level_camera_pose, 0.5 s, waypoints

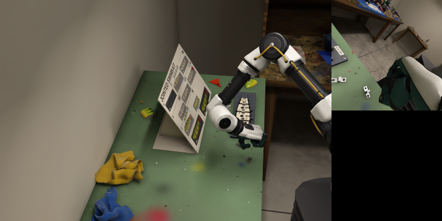R 277 1143 1174, 17 99 -2, 97 -17 18, 12, tips 17 28 107, 18 66 108, 7 44 74, -10 40 66, -22 39 60. Base. Camera 1226, -3 63 78, 100 5 0
R569786543517599498597483518012t500500500i500500500m500500500r500500500l500500500 B500500500

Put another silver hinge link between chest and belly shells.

R566789543514598510592491463012r500500499
